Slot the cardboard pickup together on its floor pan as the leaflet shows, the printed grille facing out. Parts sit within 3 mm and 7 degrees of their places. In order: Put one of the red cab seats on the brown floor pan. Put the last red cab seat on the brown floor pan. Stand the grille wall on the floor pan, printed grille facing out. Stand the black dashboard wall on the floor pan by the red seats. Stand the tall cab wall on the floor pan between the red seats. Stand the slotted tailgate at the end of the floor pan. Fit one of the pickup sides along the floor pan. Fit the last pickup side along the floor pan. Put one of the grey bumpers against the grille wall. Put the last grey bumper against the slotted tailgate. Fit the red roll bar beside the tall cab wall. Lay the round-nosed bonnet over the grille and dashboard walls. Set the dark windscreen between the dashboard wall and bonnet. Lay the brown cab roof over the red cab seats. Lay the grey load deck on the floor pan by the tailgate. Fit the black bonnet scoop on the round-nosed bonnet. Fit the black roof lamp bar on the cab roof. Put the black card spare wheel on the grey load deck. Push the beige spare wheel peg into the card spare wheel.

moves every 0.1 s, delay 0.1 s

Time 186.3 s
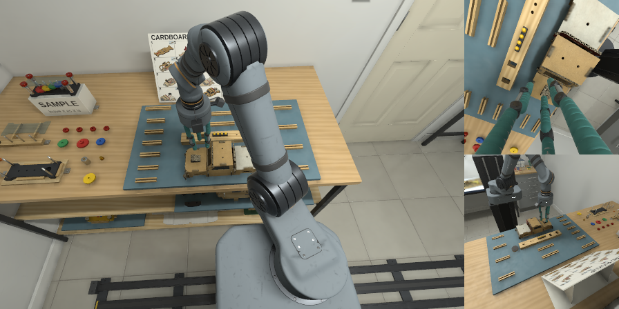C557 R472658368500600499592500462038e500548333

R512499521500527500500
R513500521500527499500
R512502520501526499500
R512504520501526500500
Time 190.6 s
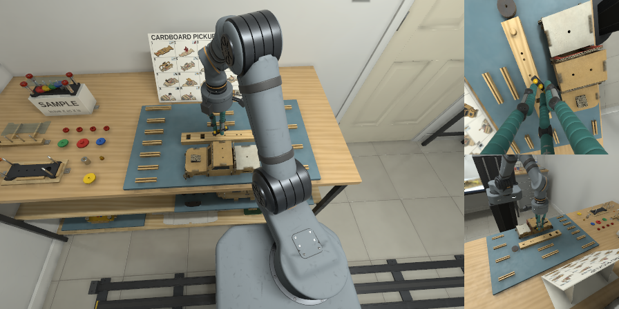C557 R488659381500600500558500418020e509548338

R502491480500473500500
R502492480499473500500
R501494480499473499500e502492486
R501495481499473499500e502492485
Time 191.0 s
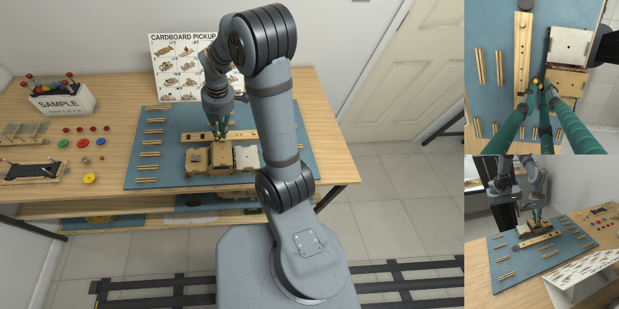C557 R489655372500600500586500448020e511544331

R501496480500473500500e504493486
R502498480500474500500
R502501482499476500500
R502504484499478500500
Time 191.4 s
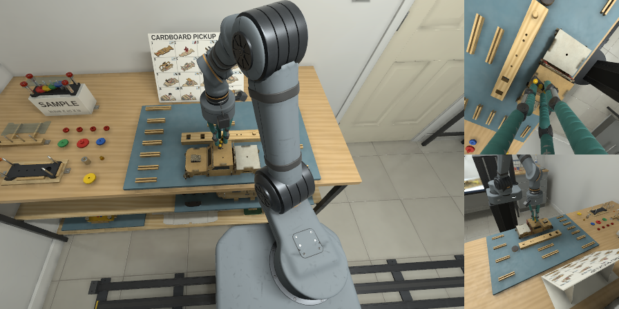C557 R490654364501600500599499487020e513541326

R501509489500485500500
R501512494500492500500
R500509497
hold
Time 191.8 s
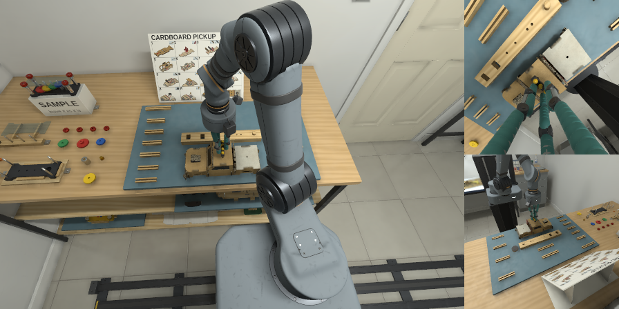C557 R491658359501600499600499507020e513541326

hold
hold
hold
hold
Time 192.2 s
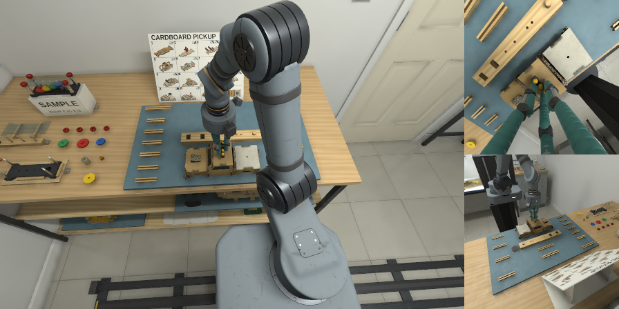C557 R490658359501600500600499506020e513541326

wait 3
R500501500
R500503500
R500504500
R500504500
R500504500
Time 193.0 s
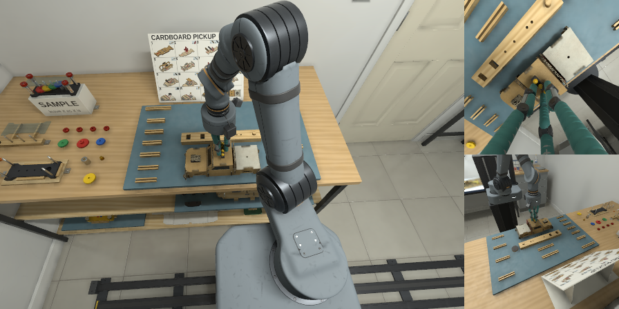C557 R490659359501600499600499506020e512542327

R500503500
R500503500
R500503500
R500504500
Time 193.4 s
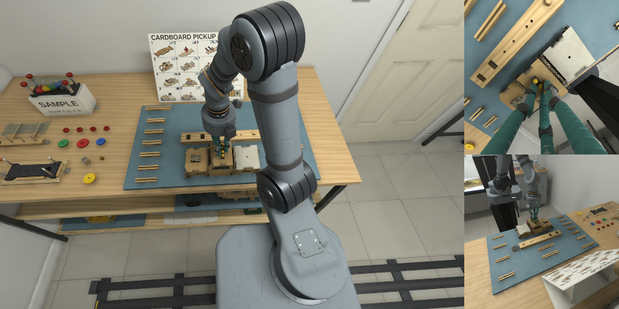C557 R490661359501600499600499506020e511542327

R500504500
R500503500
R500502500
hold
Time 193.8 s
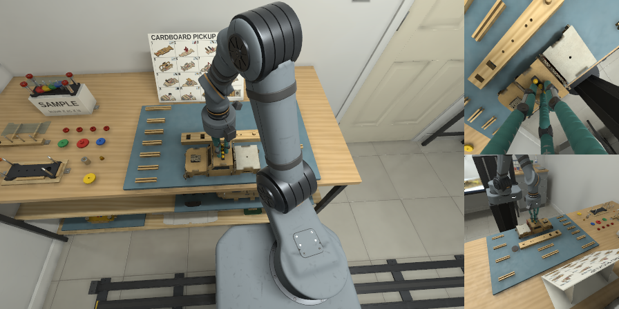C557 R490662359501600499600499506020e511543328

hold
R500500500
hold
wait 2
R500500500500500500510
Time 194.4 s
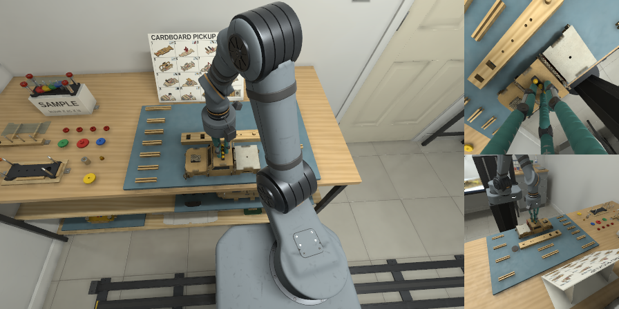C557 R490662359501600499600499506020e511543328

R500500500500500500509
hold
hold
hold
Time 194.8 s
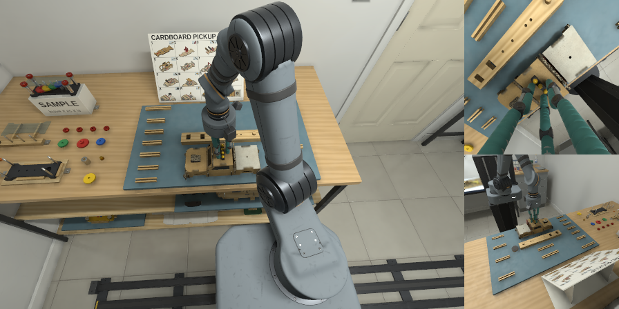C557 R490662359501600499600499506029e511543328

hold
R500496501
R500492501
R500488500
R501484500499500500531
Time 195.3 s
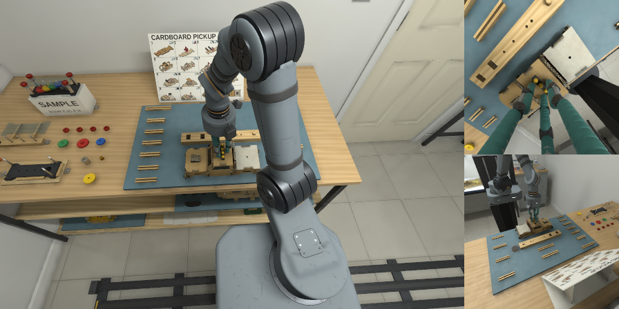C557 R490660359501600499600499506029e512542326

R505478503499505500500
R510476508500512500500
R516482512500519500500
R521491515500524500500
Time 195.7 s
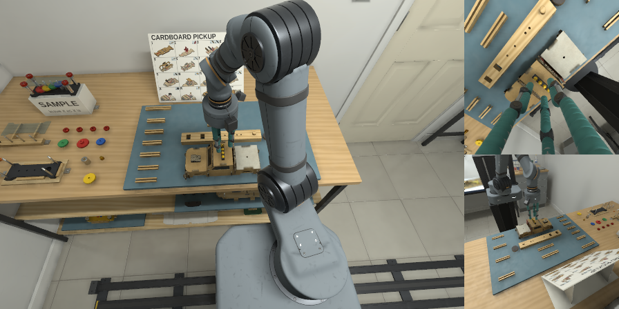C557 R493650362500600499600500494046e518540323

R523499517500526500500
R523503517500527500500
R523506517500528500500
R523508517500527499500
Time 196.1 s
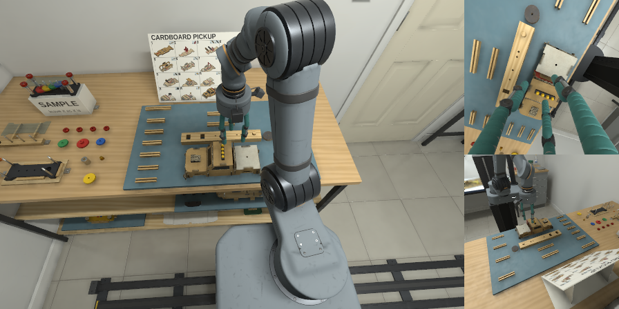C557 R503650369500600499589500455060e522540327

R524510517500527499500
R524511517500527500500
R523512517501527500500
R523513517501527500500
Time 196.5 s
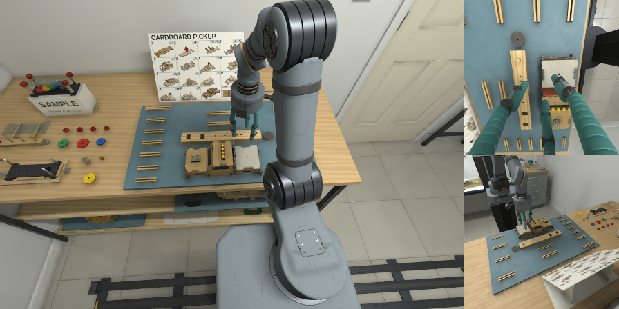C557 R514654376500600499563499422060e525543334

R524514517500527500500
R524514517500527500500
R523515516501527499500
R523516516501527499500
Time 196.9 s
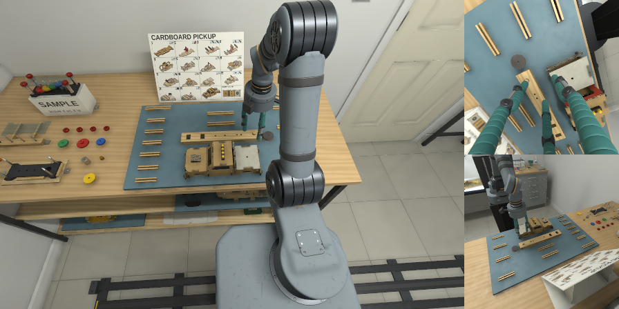C557 R524661383499600499526499403060e530547342

R523518517500526500500
R524519517500526500500
R522519516501525500500
R518518513501522500500
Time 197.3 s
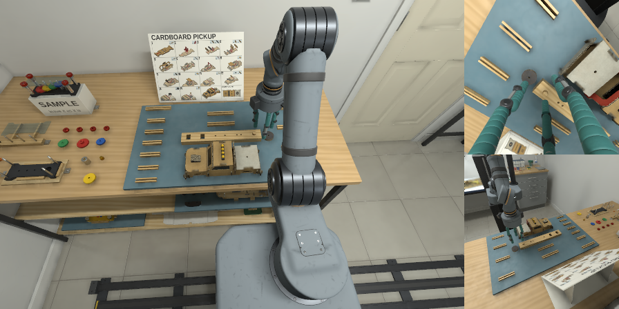C557 R534669391500600499485498401060e535554351

R513517509501515499500
R508516505501508499500
R502509502
R500502500500501500500
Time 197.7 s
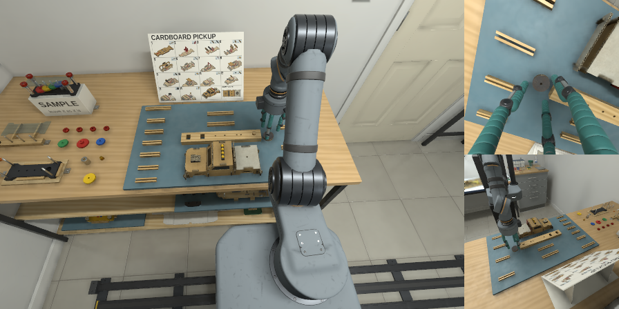C557 R539676394500600499466499406060e537558356

hold
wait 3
R500500500
hold
hold
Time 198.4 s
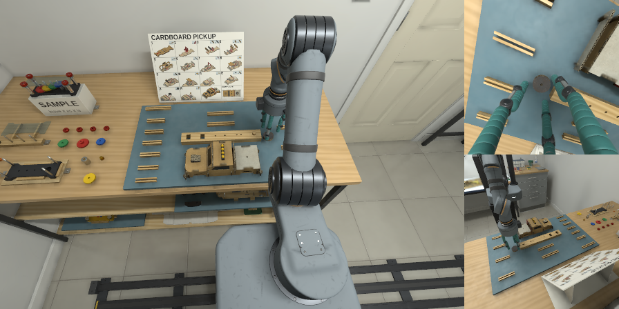C557 R539676394500600499465499406060e537558356

R500507500500499500500
R500514500501499500500
R500516500
R500514500
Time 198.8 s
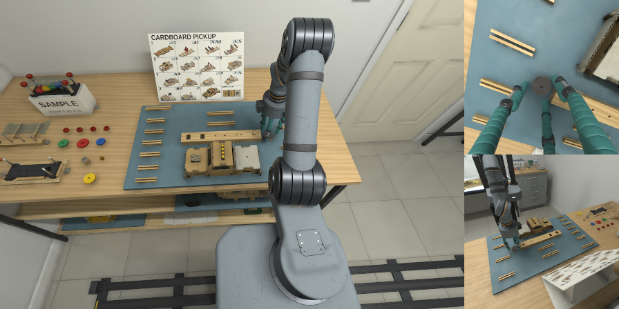C557 R539681394500600500466500406060e537561358

R500508500
R500502500
hold
R500500500500500500481
hold
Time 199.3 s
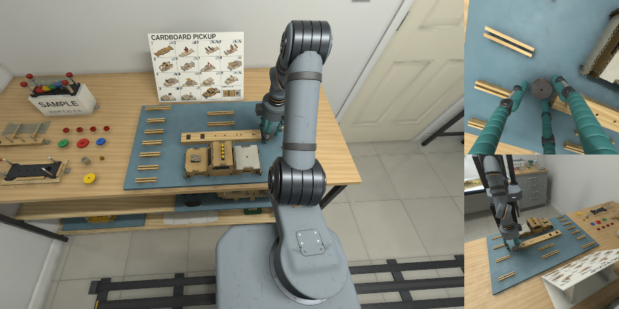C557 R539683394500600500466500406060e537562359

hold
hold
hold
hold
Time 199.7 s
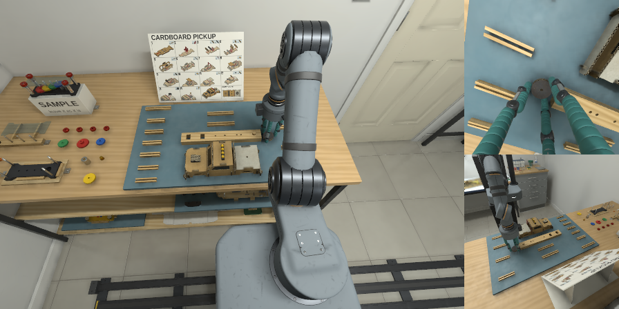C557 R539683394500600500466500406045e537562359

hold
hold
R500497500
R500493500
R500486500
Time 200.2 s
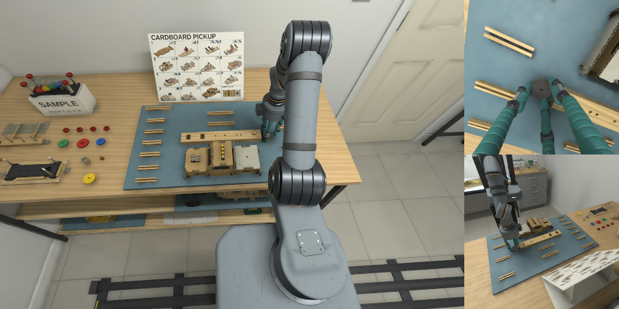C557 R539682394500600500466500406045e537561358

R499479498
R491474487
R482473475499501500500
R474477465
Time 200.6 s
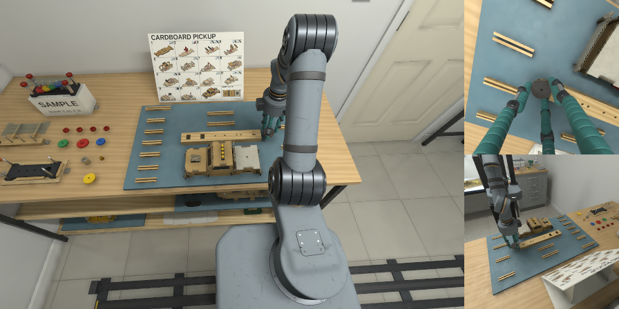C557 R536673390500600500466500406045e534553349

R469483459499502500500
R468488457
R469492457499502500500
R472497462
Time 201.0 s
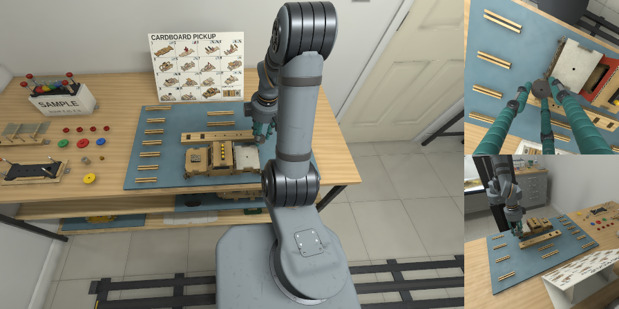C557 R523665373500600501463501407045e525544335

R476501468499501500500e480494482
R485507480
R493511491
R498508497
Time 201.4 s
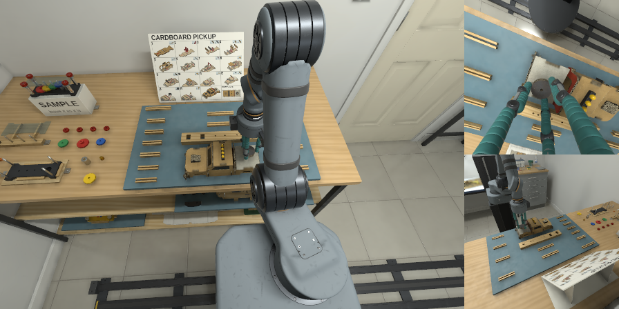C557 R515667361501600500462500407045e519543332

hold
hold
hold
hold
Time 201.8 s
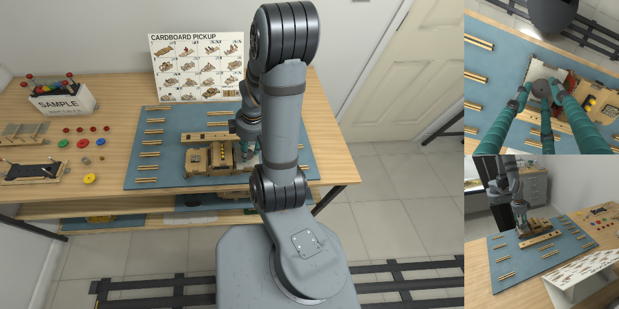C557 R514668361500600500462500407045e519543332

hold
hold
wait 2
R500501500
R499503499
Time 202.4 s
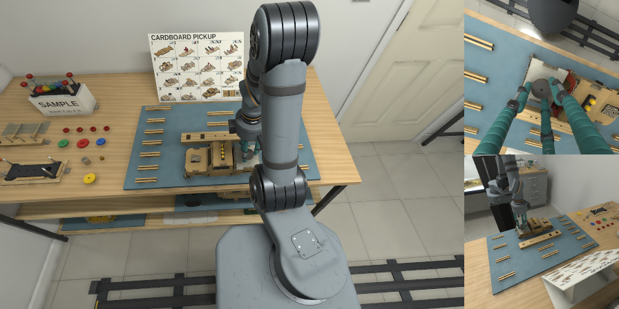C557 R514668361500600500462500407045e519543332

R499504499
R499504499
R500504499499501500500
R500504500
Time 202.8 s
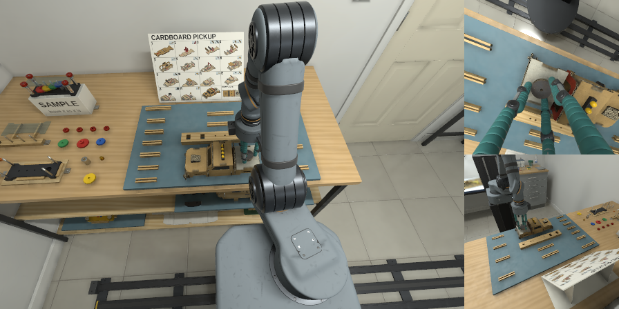C557 R514670360500600499462499408045e518544334

hold
R500501500
hold
hold
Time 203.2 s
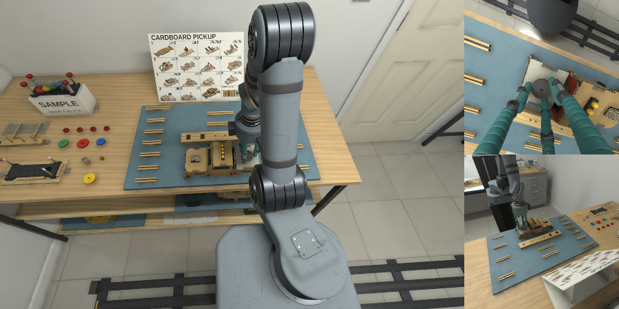C557 R514671360500600499462499408045e518544334

hold
R500500500500500500510
R500500500500500500508
hold
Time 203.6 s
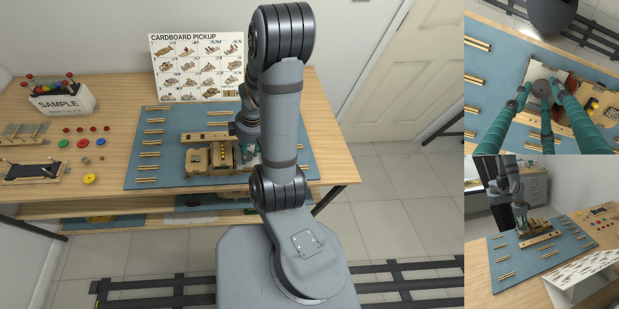C557 R514671360500600499462499408053e518544334

hold
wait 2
R500492500
R500485503500500500475
R504484514
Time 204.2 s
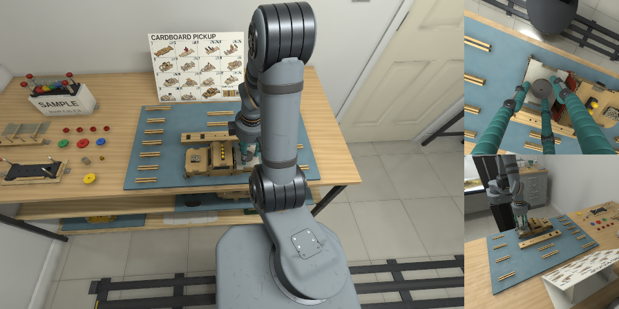C557 R514668360500600499462499408053e519543331

R508488529500501500500
R512496546
R514504555500501500500
R514510554500502500500
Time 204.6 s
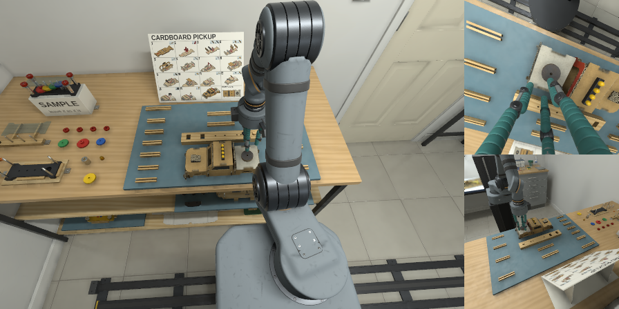C557 R518665376500600499460499408029e523547341

R513513547
R508516531501501500500
R504516516
R501510505
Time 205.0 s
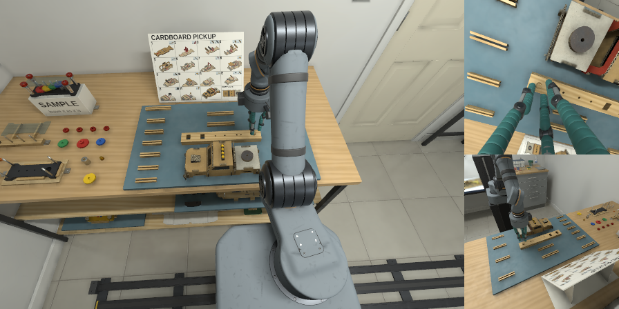C557 R522671392501600498459498409028e525556352

hold
hold
hold
hold
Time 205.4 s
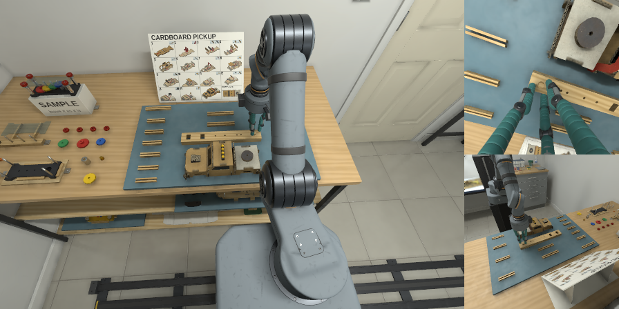C557 R523672393500600499459499409028e526556353

hold
hold
R501505501
R501509501500501500500
R501511501
